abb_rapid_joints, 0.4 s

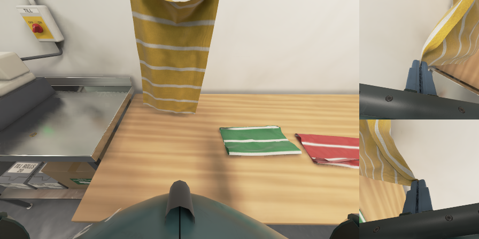R joints 123 23 -75 68 -100 86 -46, 596 -107 1330, 74 15 -65, 66 -1 75, 1. L joints 127 26 -85 66 -92 81 -51, 608 139 1325, 73 -15 -67, -67 1 -74, 2. Torso joints 349. Base. Head 0 43. Camera 112 0 1282, 73 0 -68, 0 -100 0
T_ROB_R: MoveAbsJ [123.1,22.7,-75.5,68.3,-100.2,86.2,-45.9], vmax, fine, tool0;
T_ROB_R: g_MoveTo 1.4;
T_ROB_L: MoveAbsJ [127.0,26.3,-84.6,66.4,-92.1,81.0,-51.2], vmax, fine, tool0;
T_ROB_L: g_MoveTo 2.3;
Set_torso [348.6];
Set_base [0.0,0.0,0.0];
Set_head [0.1,43.1];

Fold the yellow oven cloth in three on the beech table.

T_ROB_R: g_MoveTo 0.9;
T_ROB_L: MoveAbsJ [127.0,26.3,-84.6,66.4,-92.2,81.0,-51.2], vmax, fine, tool0;
T_ROB_L: g_MoveTo 0.9;
Set_base [0.0,-0.1,0.0];
